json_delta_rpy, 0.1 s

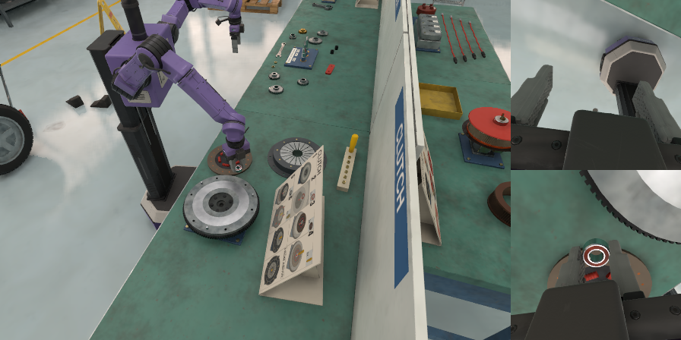R 513 -418 75, 0 0 -100, -82 -57 0, 30. L 402 366 211, 0 0 -100, 0 -100 0, 94. Base. Camera 688 -1233 927, -9 68 -73, 99 10 -2

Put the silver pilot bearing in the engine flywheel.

{"right": {"position": {"x": -4.1, "y": -19.0, "z": 8.1}, "grip": 0.00}}
